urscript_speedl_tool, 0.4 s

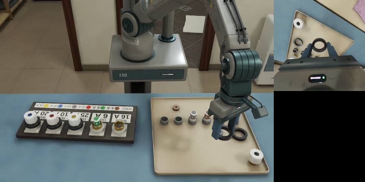R 241 583 524, 0 100 -1, -86 0 -51, 51. Base. Camera 710, -1 64 77, 100 1 0

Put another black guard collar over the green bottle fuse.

speedl(in_tool([-0.168, 0.159, -0.016, -0.02, 0.00, -0.32]), a=5)
rq_move(161)
set_base([0.000, 0.000, 0.000])
